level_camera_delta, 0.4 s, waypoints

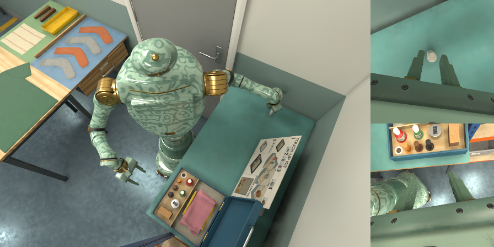R -298 1069 217, 48 85 -23, -43 0 -90, 60. L 511 1209 681, 32 94 13, 37 0 -93, 30. Base. Camera 1288, -5 90 44, 100 6 0

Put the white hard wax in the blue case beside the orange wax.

R500500500 L502528500 B500500500
